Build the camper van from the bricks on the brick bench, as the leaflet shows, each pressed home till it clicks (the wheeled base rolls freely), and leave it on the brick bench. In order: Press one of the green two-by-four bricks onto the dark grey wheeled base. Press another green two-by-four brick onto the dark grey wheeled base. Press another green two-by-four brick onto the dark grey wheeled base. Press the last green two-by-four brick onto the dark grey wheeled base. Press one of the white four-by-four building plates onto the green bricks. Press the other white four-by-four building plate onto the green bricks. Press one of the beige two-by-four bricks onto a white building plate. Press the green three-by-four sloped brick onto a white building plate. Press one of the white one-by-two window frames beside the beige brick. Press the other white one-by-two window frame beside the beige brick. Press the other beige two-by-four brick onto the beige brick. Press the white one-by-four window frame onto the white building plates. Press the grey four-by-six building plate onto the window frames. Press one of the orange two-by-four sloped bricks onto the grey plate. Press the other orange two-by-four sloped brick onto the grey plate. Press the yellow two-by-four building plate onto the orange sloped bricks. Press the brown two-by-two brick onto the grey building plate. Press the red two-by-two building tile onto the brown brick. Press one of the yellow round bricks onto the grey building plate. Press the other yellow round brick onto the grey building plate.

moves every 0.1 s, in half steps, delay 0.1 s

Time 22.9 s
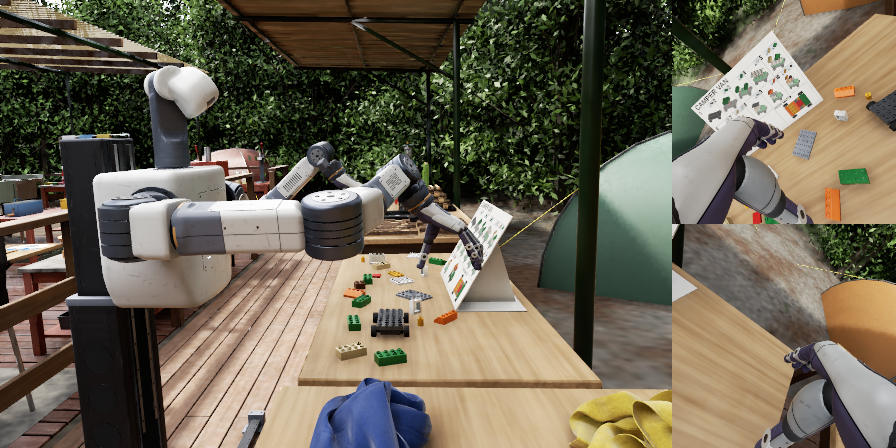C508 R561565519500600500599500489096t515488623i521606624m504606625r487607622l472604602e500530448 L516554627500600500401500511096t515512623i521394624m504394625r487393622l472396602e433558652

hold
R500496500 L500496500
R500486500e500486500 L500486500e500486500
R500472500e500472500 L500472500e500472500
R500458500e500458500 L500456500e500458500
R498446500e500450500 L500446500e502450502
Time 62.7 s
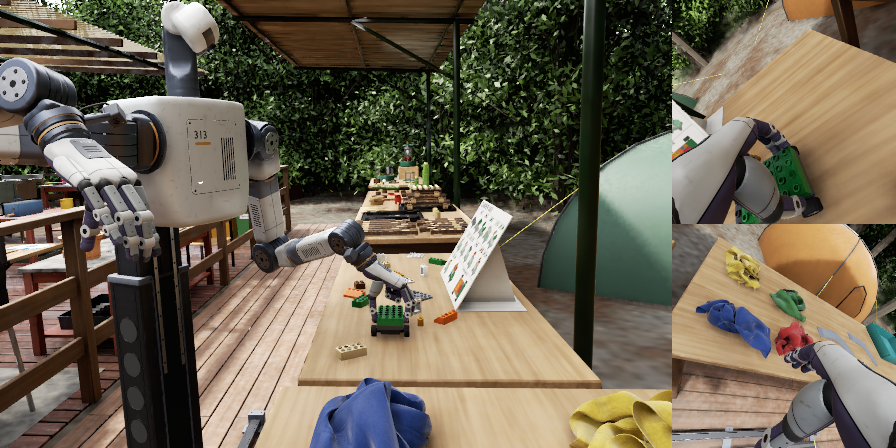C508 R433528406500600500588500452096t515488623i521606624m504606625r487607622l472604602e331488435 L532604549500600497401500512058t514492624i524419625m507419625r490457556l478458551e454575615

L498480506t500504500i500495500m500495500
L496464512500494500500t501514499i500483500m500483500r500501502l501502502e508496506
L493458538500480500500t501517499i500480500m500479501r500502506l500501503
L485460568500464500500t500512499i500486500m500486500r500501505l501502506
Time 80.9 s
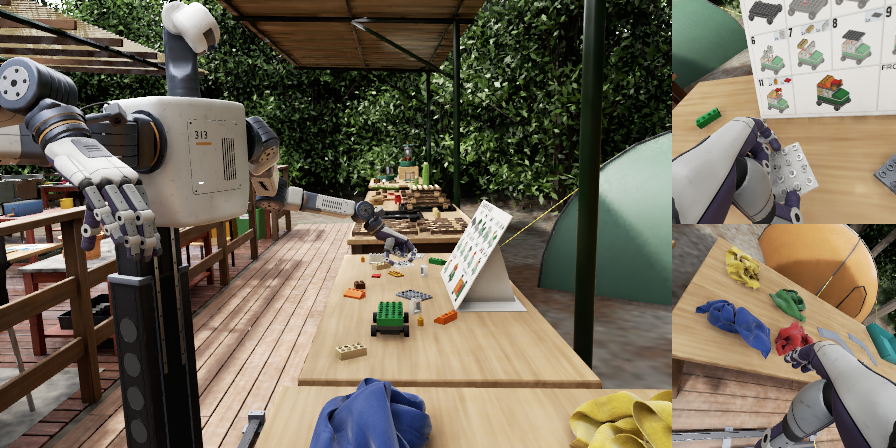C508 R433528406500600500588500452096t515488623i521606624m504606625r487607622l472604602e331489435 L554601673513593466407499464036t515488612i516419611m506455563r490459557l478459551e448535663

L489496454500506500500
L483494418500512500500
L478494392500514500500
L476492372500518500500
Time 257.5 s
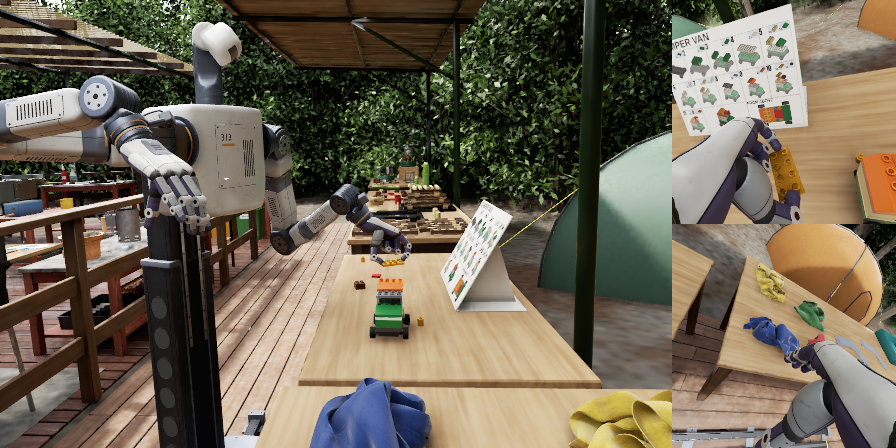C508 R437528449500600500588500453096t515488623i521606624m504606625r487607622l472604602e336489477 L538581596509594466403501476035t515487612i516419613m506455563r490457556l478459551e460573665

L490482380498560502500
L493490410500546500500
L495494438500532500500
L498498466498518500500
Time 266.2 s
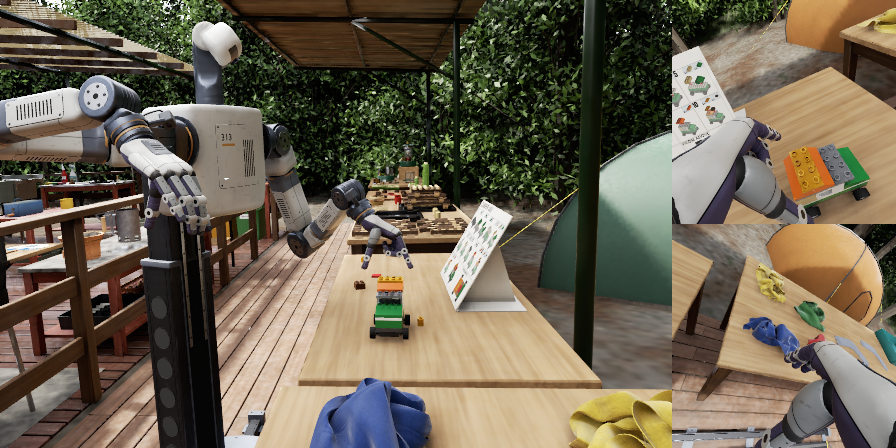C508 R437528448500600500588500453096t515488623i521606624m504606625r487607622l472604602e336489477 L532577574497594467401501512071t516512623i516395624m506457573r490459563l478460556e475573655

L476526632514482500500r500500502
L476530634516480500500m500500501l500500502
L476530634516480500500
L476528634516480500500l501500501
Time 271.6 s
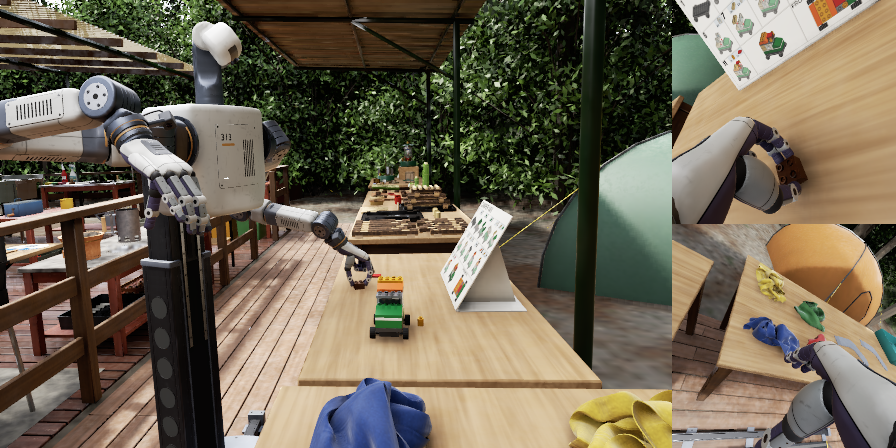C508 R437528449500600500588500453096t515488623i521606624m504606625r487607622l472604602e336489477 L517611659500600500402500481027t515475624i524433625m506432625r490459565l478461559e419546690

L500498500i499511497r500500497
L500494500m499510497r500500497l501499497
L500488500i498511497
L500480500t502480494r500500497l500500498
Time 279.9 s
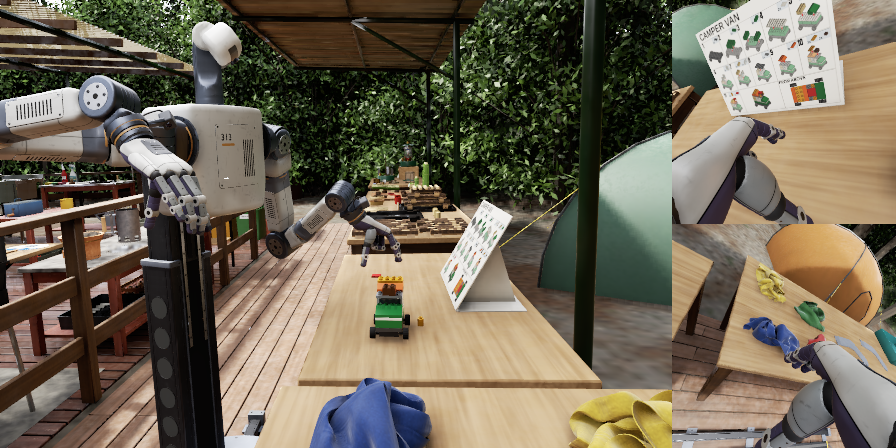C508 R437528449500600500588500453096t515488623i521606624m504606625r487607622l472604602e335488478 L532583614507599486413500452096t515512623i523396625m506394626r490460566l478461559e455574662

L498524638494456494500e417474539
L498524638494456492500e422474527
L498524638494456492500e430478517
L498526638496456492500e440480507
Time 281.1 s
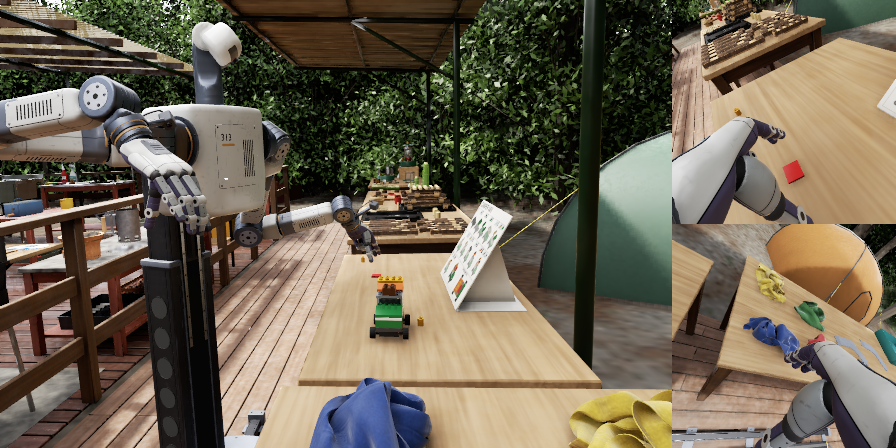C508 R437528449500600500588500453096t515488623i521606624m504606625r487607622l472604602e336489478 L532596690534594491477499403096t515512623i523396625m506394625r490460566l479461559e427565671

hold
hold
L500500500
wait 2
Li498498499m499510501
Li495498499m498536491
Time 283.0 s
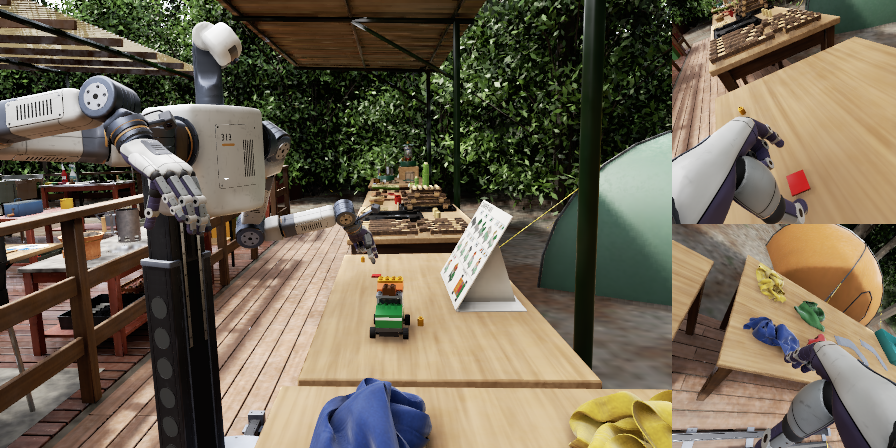C508 R437528449500600500588500453096t515488623i521606624m504606625r487607622l472604602e336489477 L533600694535593493482500402047t515495622i515410625m506456574r490460566l479461559e428566670

L510550500t501490489i501511487
L508552500t501495495i501504493e502502498
L504548500i501503498e500496508
L502542500500502500500t500495498i500502498r500500499e500492514
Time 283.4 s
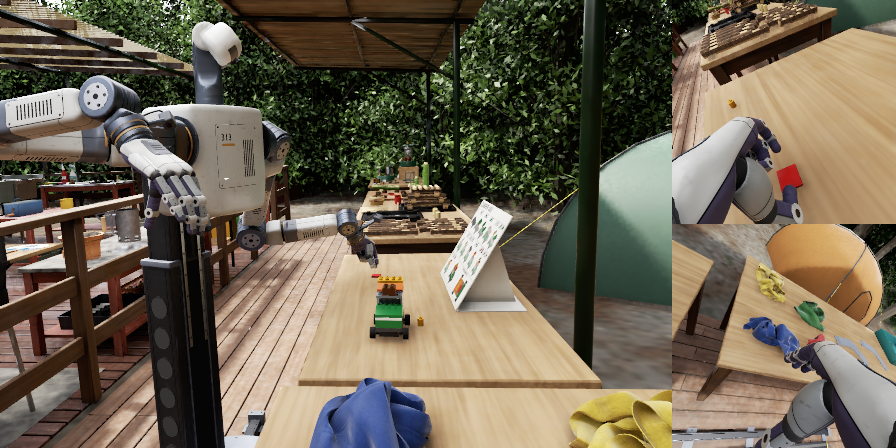C508 R437528449500600500588500453096t515488623i521606624m504606625r487607622l472604602e336489477 L535609694535593493481500402027t516482607i516424608m506456574r490460566l479461559e429568668

L500534500t500499499i500503499r499500500e500492514
L500524500t500496499i501504499m500500499r500500499l500500499e500494510
L500516500t500502501i500500501m500501500r500500501l501500500e500498504
Lm500500501
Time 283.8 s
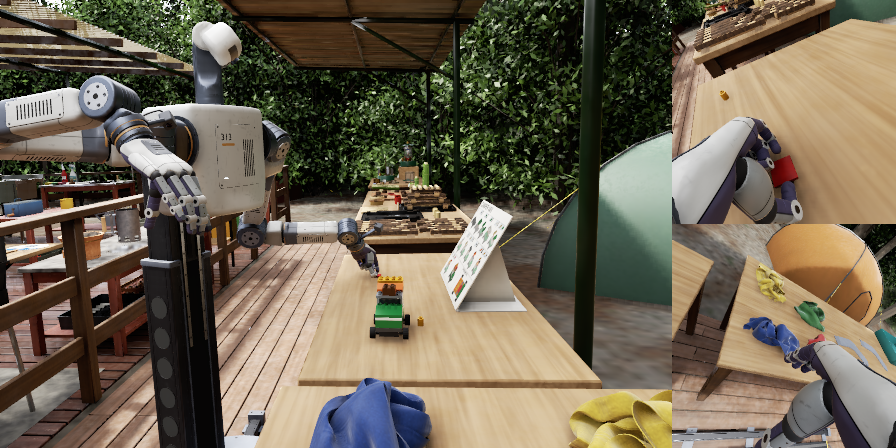C508 R437528449500600500588500453096t515488623i521606624m504606625r487607622l472604602e336488478 L535616694535593493480500402023t516479606i516426607m506456574r490460566l478461559e429566671

Lt500502500m500500501l500500501
Lt500501500
Lr500500499
Lt500497500i500504500
Lt500496500i500505500
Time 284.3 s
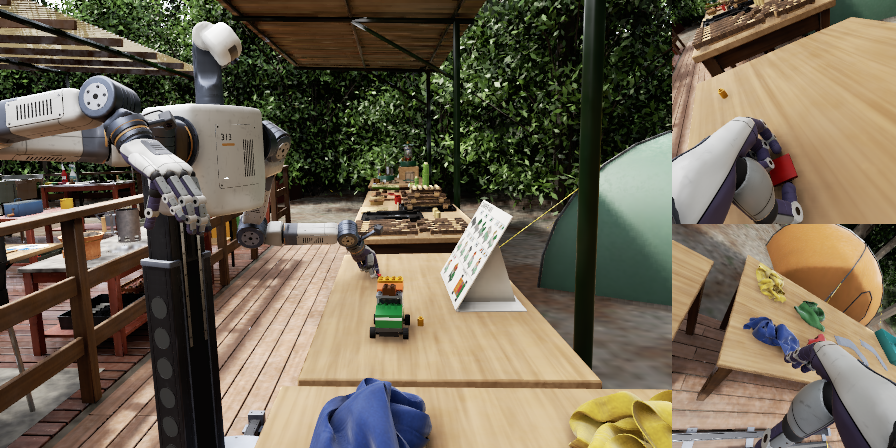C508 R437528449500600500588500453096t515488623i521606624m504606625r487607622l472604602e335488478 L535617694535593493480500402025t516481606i516425608m506456575r490460566l478461560e429566671

Li501505500
Li501505500
Li501505500
Lt501497500i501505500
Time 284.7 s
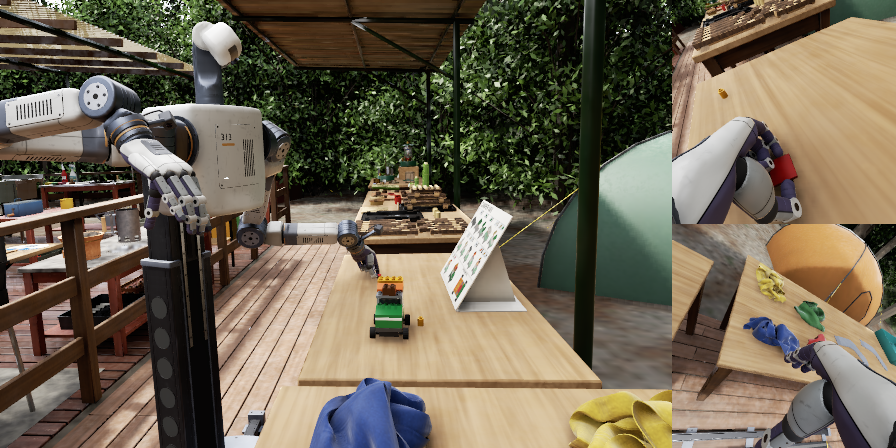C508 R437528449500600500588500453096t515488623i521606624m504606625r487607622l472604602e335488478 L535617694535593493480500402017t516477606i517432608m506456575r490460566l478461560e429566671

Lt501497500i500505500
Lt500500499i500501499
Lt500496498i500505497m500500498r500500499l501500498
Lt500491496i501509495m500500497r500500497
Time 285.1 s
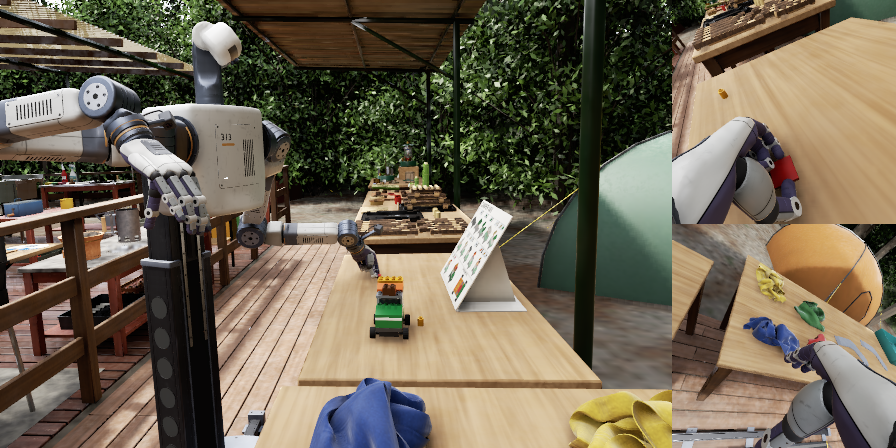C508 R437528449500600500588500453096t515488623i521606624m504606625r487607622l472604602e336488478 L535617694535593493480500402016t517477607i517434608m506456575r490460566l478461560e429566671

Lt501489496i502511495m500500497l501500497
L500498500m500500497r500500497
L500494500t500489496i502513495m500500497r500500497l501500497
L500486500m500500497r500500497
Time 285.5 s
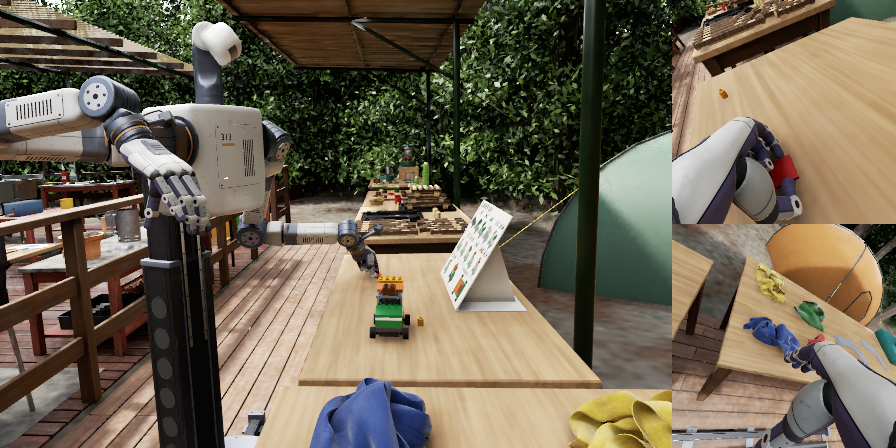C508 R437528449500600500588500453096t515488623i521606624m504606625r487607622l472604602e336488478 L535616694535593493480500402015t518475607i517434608m506456571r490460563l479461557e429566671

L500478500m500500497r500500497l500500498
L500466500t500489495m500500497r500500497l500500498
L500456500
L500452500m500500497r500499498l500499498
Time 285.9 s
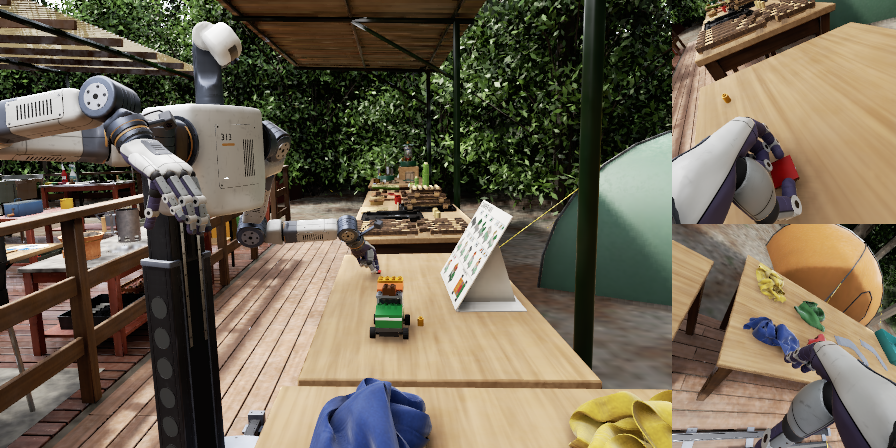C508 R437528449500600500588500453096t515488623i521606624m504606625r487607622l472604602e336488478 L535612694535593493480500402015t517476608i517434609m506456567r490460559l479461554e429566671

L500452500e500490516
L500460500e500492516
L500470500m500499498r499499499l500499499e500494512
L500484500e500498506
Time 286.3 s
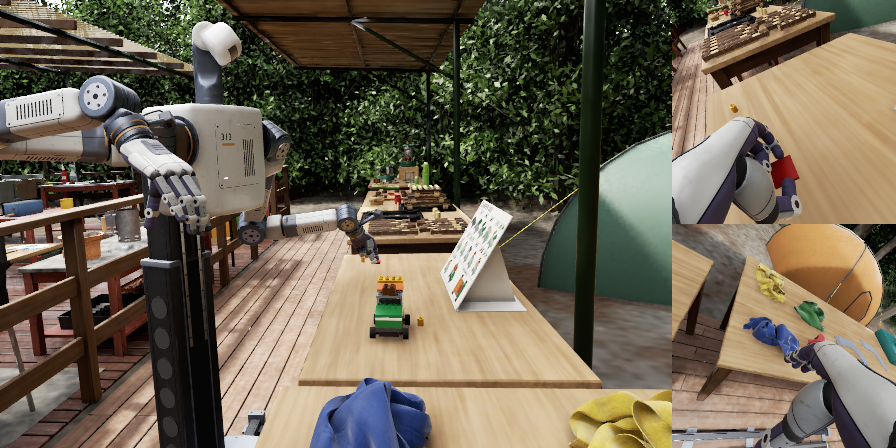C508 R437528449500600500588500453096t515488623i521606624m504606625r487607622l472604602e336488478 L535603694535593493480500402015t517475608i517434609m506456565r490459558l479460552e429564674

hold
Lt499489495r500499499l500499499
hold
hold
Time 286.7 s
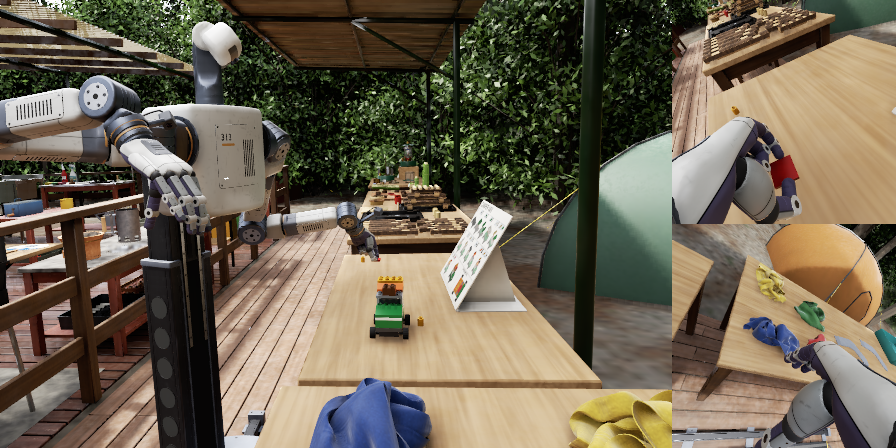C508 R437528449500600500588500453096t515488623i521606624m504606625r487607622l472604602e336489478 L535602694535593493480500402016t517475608i517434609m506455563r490459557l478459551e429564675

L500496480500506500500r500498499
L499492454500516500500
L499484418500528500500e484494502
L498480392500538500500e486490506
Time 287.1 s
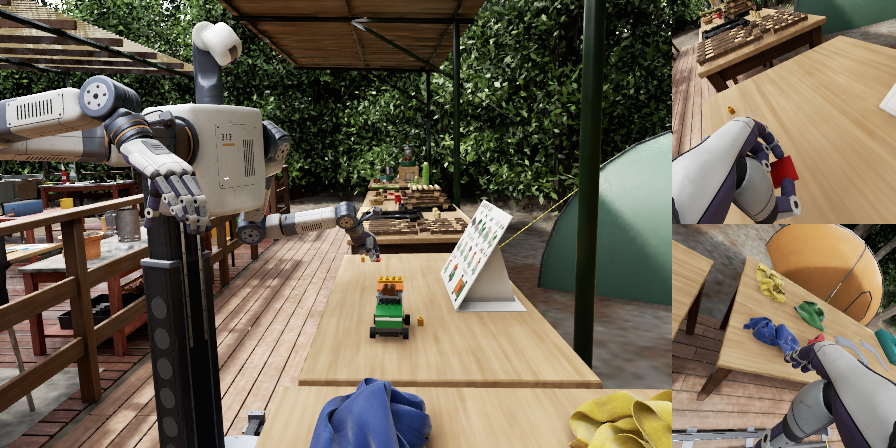C508 R437528449500600500588500453096t515488623i521606624m504606625r487607622l472604602e336489477 L535601689535593490474500404016t516475608i517434609m506455563r490457556l478458551e428564674

L500474372500546500500e492490508
L500474362500548500500e500494510
L500472360500550500500e512498510
L500472358498550500500e522502510
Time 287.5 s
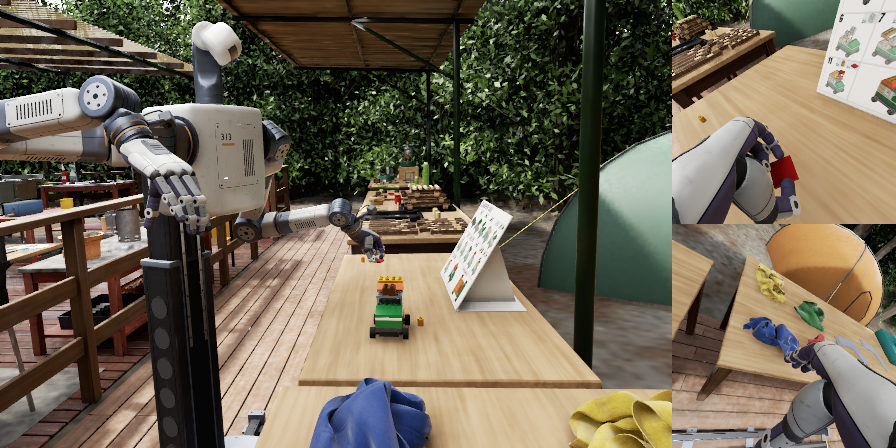C508 R437528449500600500588500453096t515488623i521606624m504606625r487607622l472604602e336488477 L535596664530593481447500415016t516475608i517434609m506455563r490457556l478458551e427562676

L502472360498550500500e536506509
L502472358498550500500e548512505
L502472358498550500500e560518499
L500472356498550500500e570520493
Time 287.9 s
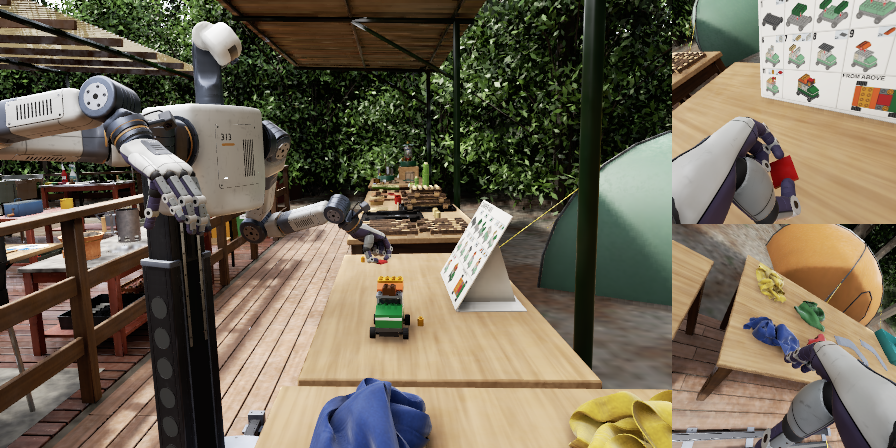C508 R437528449500600500588500453096t515488623i521606624m504606625r487607622l472604602e336488477 L535591636523593473422500437016t516475608i517434609m506455563r490457556l478458551e433564677

L500472358500550500500
L500472356500552500500
L502472358500550500500
L502474358498550500500
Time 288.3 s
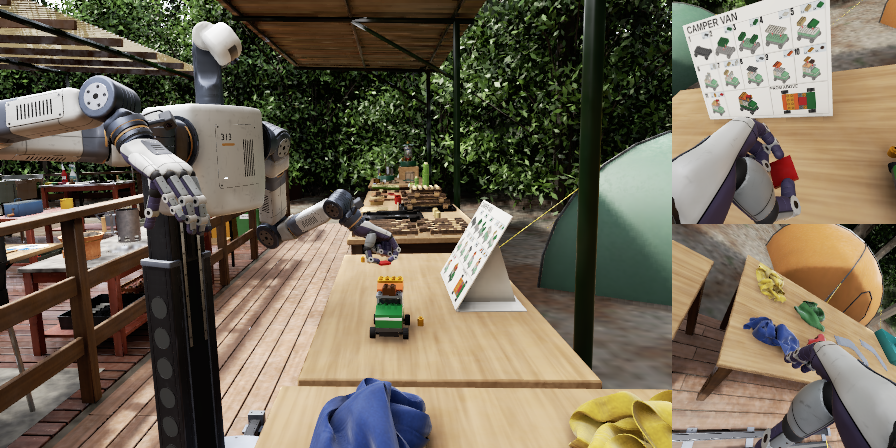C508 R437528449500600500588500453096t515488623i521606624m504606625r487607622l472604602e336488477 L534585609512594467406501466016t516475608i517434609m506455563r490457556l478458551e448568674

L502472356498550500500e599522443
L502474360498550500500
L502478370500546500500
L500486384500540502500
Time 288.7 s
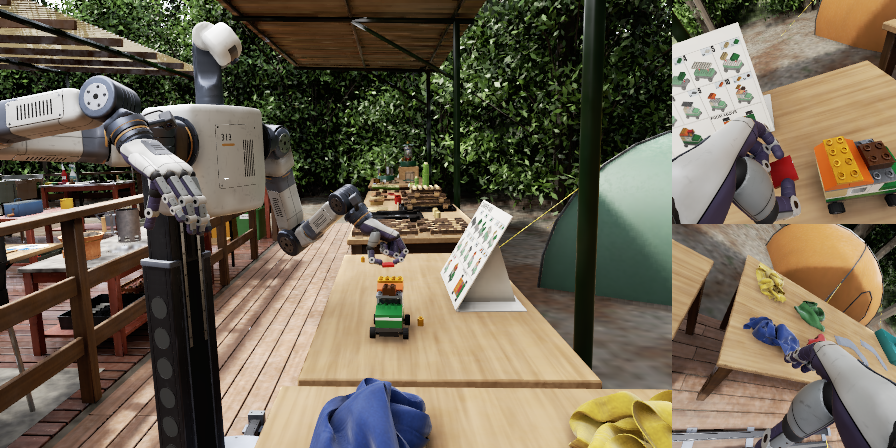C508 R437528449500600500588500453096t515488623i521606624m504606625r487607622l472604602e336489477 L535580581501594465400501498016t516475608i517434609m506455563r490457556l478458551e466573663

L501496414498530502500
L499504446498518500500
L500504476498508500500
hold
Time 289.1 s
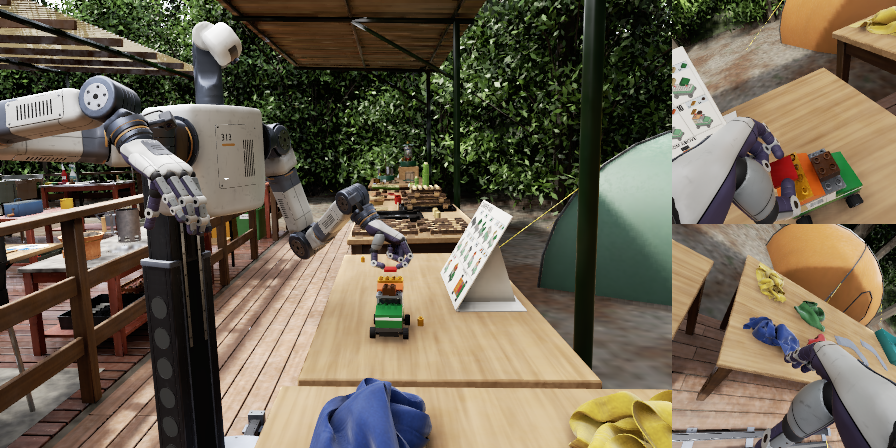C508 R437528448500600500588500453096t515488623i521606624m504606625r487607622l472604602e336489477 L534580566495594465401500516016t516475608i517434609m506455563r490457556l478458551e477574652

hold
L502502502500500500500
hold
L500502492
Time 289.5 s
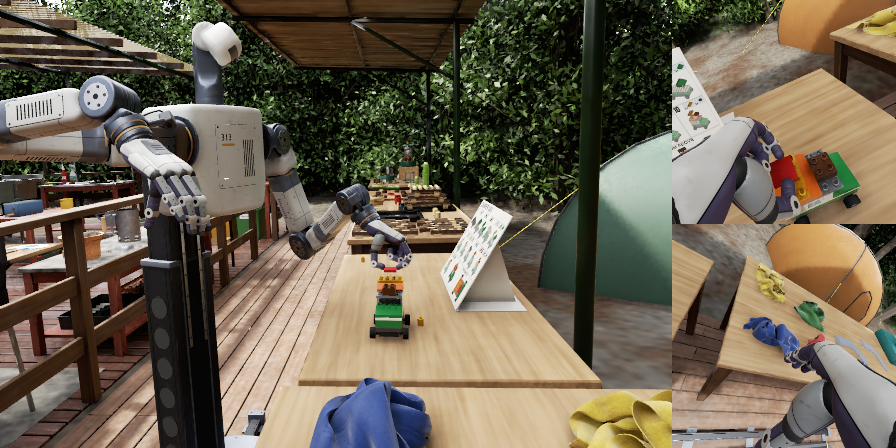C508 R437528449500600500588500453096t515488623i521606624m504606625r487607622l472604602e336489477 L534580566494593465401500517016t516475608i517434609m506455563r490457556l478458551e477574652

L496504478
L494508466
L493510462
L493510464
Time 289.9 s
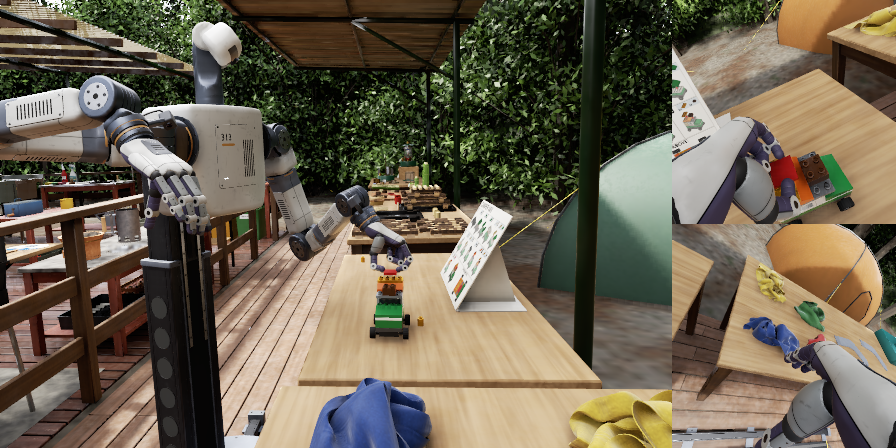C508 R437528449500600500588500453096t515488623i521606624m504606625r487607622l472604602e336489477 L534581562494593465401500517016t516475608i517434609m506455563r490457556l478458551e477575649

L494508468
L494506472
L496506474
L496508480
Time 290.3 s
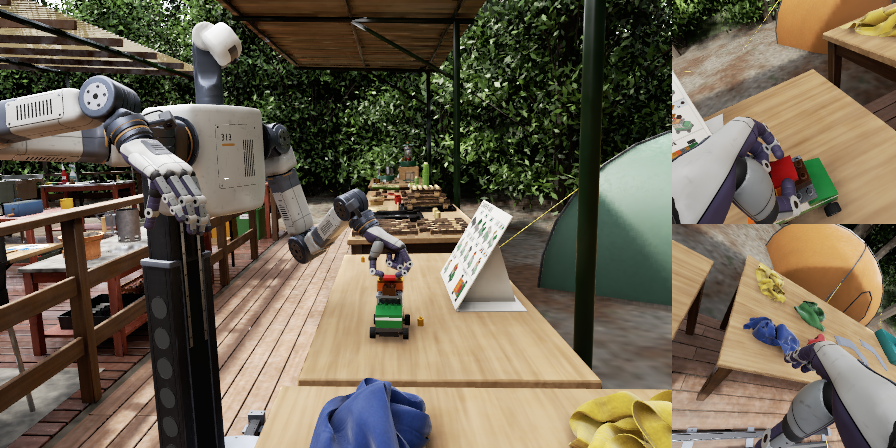C508 R437528449500600500588500453096t515488623i521606624m504606625r487607622l472604602e336489477 L533582556494593465401500517016t516475608i517434609m506455563r490457556l478458551e477576643

L498510486
L500510494
L500510498
L500508500
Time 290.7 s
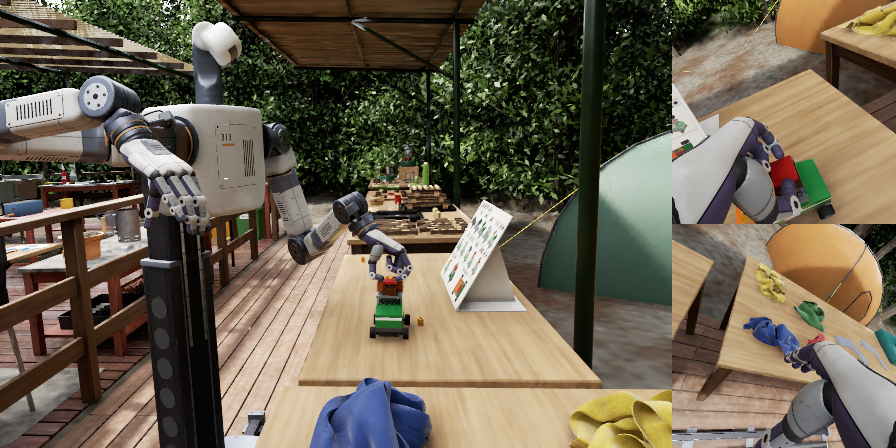C508 R437528449500600500588500453096t515488623i521606624m504606625r487607622l472604602e336489477 L532584553494593465401500517016t516475608i517434609m506455563r490457556l478458551e477576641

hold
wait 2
L498500500
hold
L498502498
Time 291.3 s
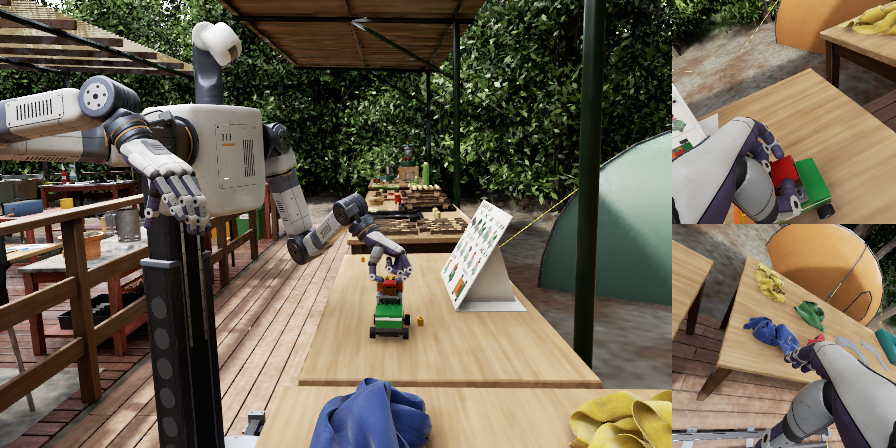C508 R437528449500600500588500453096t515488623i521606624m504606625r487607622l472604602e336489477 L532585553494593465401500517016t516475608i517434609m506455563r490457556l478458551e476576641

L498504498
hold
L500504500
L500502500
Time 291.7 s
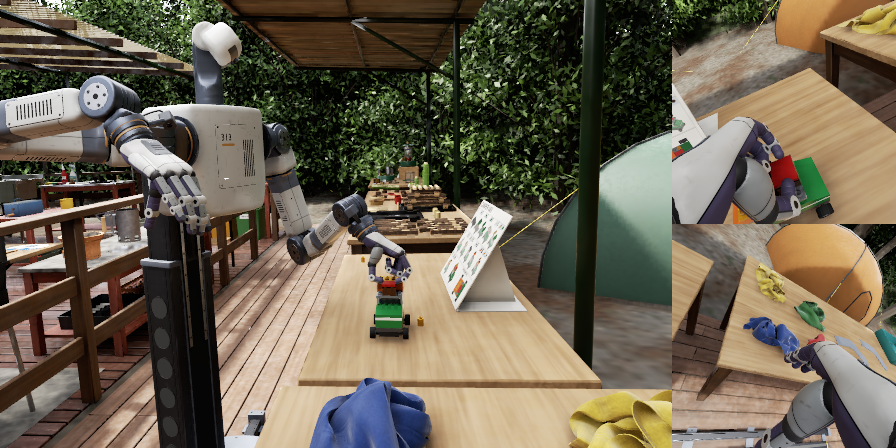C508 R437528449500600500588500453096t515488623i521606624m504606625r487607622l472604602e336489477 L532585553494593465401500517016t516475607i517434609m506455563r490457556l478458551e476576641

hold
hold
hold
L500504500t500483492i504519490r500500501
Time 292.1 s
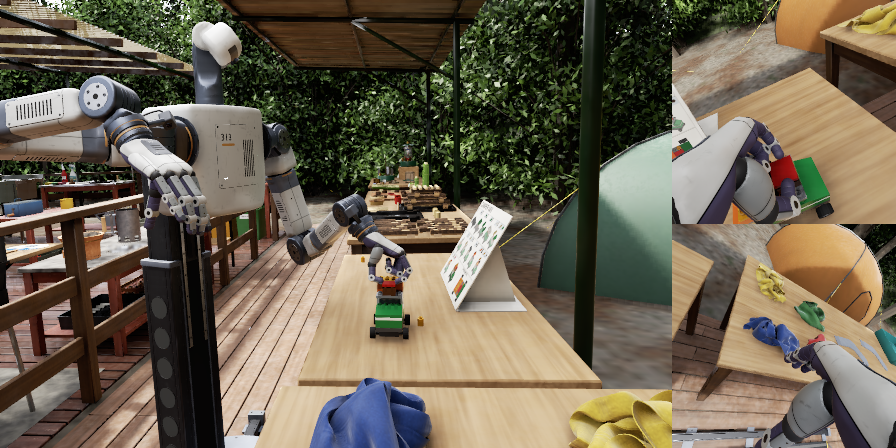C508 R437528449500600500588500453096t515488623i521606624m504606625r487607622l472604602e336489477 L532585553494593465401500517016t516475607i517434609m506455563r490457556l478458551e476576641

L500506500t501476488i505524485
L500510500t501476487
L500514500t501474486i502525484
L500520500r500500499
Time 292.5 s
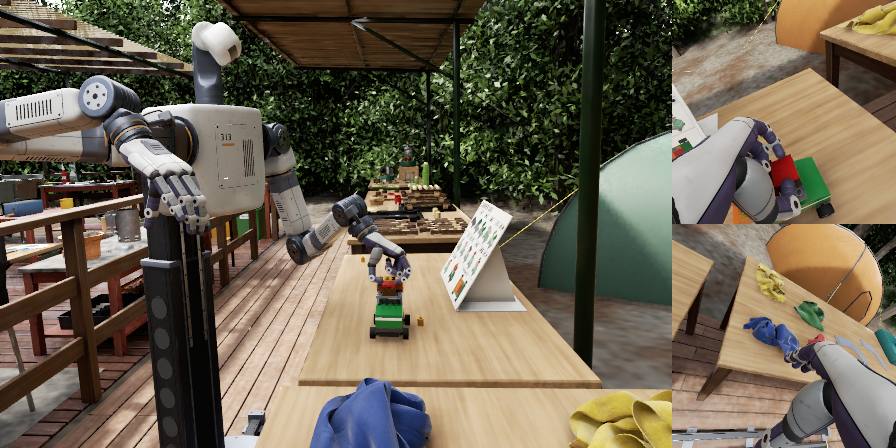C508 R437528449500600500588500453096t515488623i521606624m504606625r487607622l472604602e336489477 L532585553495593465401501517016t516475607i519434609m506455563r490457556l478458551e476576642

L500524500e498500512
L500522500
hold
Lt503474487
